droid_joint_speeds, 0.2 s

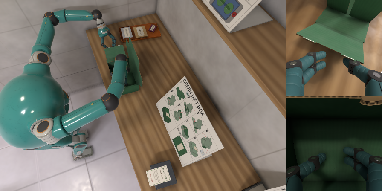R joints 129 29 -90 71 106 -82 -24, 549 53 868, 1 0 -100, -3 100 0, 35, tips 0 -25 144, 12 26 145, -12 27 145. L joints 81 96 -50 90 -56 72 -147, 540 360 902, 17 -49 -85, -94 -34 1, 34, tips 0 26 145, 12 -25 146, -12 -25 146. Torso joints 365. Base. Camera 399 -648 1979, 19 43 -88, 94 -35 3

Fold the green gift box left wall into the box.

[0.02, 0.01, 0.01, 0.01, 0.00, -0.01, 0.00, 0.67, 0.000, -0.006, 0.000, 0.000, 0.005, 0.002, 0.000, 0.005, 0.002, 0.33, -0.07, -0.18, -0.06, -0.02, 0.19, 0.19, 0.72, 0.000, 0.000, 0.000, 0.000, 0.000, 0.000, 0.000, -0.005, -0.002, -0.006, 0.000, 0.000, 0.00]
